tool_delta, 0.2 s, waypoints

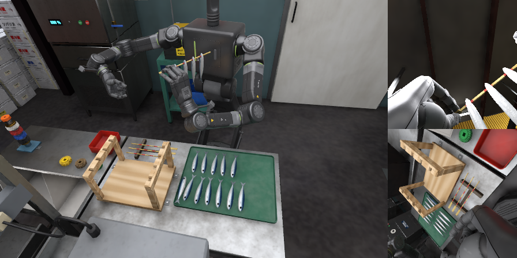R -369 566 898, 89 -5 -45, -13 92 -36, 16, tips 15 25 124, 15 69 125, 7 43 74, -10 40 66, -22 39 59. L -120 409 770, -64 -23 74, -20 97 12, 0, tips 15 -41 124, 20 -54 125, 5 -54 124, -12 -53 122, -27 -51 110. Base. Camera 876, -4 68 73, 100 7 0

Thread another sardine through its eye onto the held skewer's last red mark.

R500500498500500500499t500500500i500500500m500500500r500500500l500500500 L499500502500500500500t501475488i500515493m500506497r501505498l500500500 B508470497
